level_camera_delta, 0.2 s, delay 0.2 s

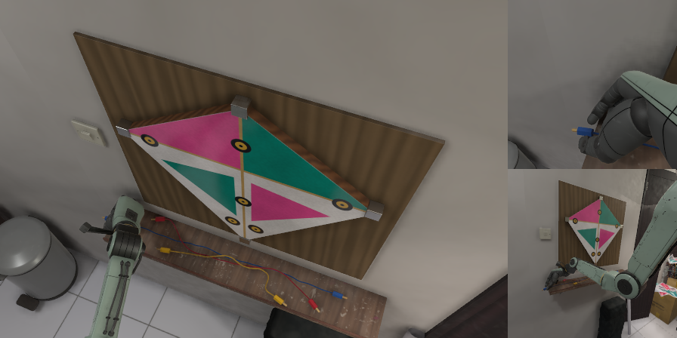R -412 1248 594, -55 81 17, 32 2 95, 11, tips 20 35 149, 21 78 150, 8 53 90, -13 48 79. Camera 2106, 0 85 52, 100 0 0

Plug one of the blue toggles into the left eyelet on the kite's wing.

R497510500499498495501t500500500i500500500m500500500r499500499
